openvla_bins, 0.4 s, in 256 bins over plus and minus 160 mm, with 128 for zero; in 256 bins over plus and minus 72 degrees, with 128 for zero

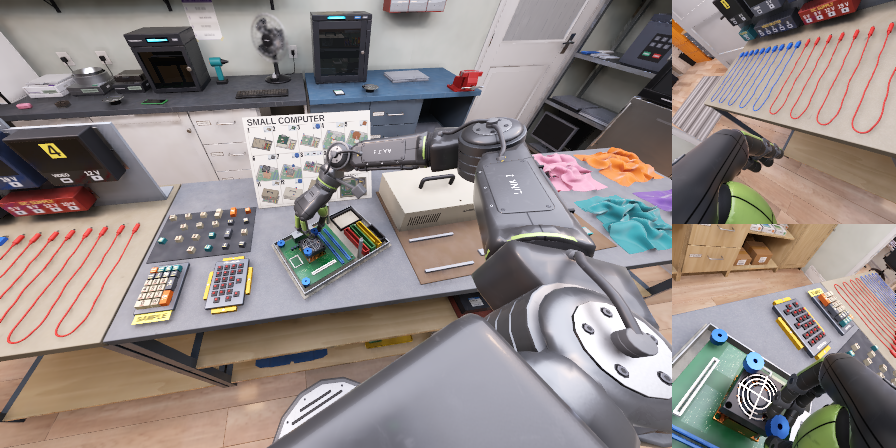R -64 19 642, 1 67 74, -86 38 -34, 12, tips 14 31 124, 25 57 126, 6 58 125, -10 42 56, -22 42 51. L -568 243 253, 0 67 74, 89 34 -31, 96, tips 15 12 123, 21 -106 124, 4 -106 125, -13 -107 122, -28 -104 102. Base. Head -28 48. Camera 571, 0 -67 -74

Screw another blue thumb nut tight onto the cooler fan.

128 128 128 128 134 135 0 129 125 129 128 128 128 128 129 128 128 129 127 128 128 128 128 128 128 128 128 128 255 128 128 128 128 128 128 128 128 128 128 128 128 128 128 128 128 128 128 128 128
